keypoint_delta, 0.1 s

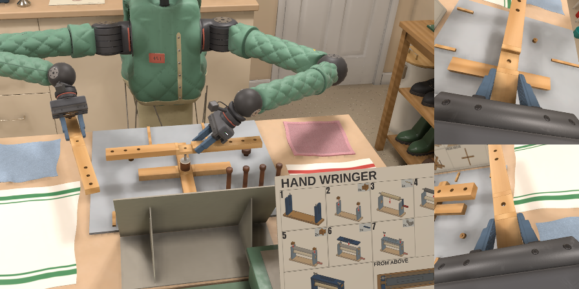R -423 935 1400, 29 63 -72, -93 1 -37, 40. L -33 943 1373, -72 68 -13, -18 0 98, 40. Base. Camera 1060, 2 56 83, 100 -3 0

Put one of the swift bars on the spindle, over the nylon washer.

R500500500490499496509499503 L501509498500498492495498512 B500500500
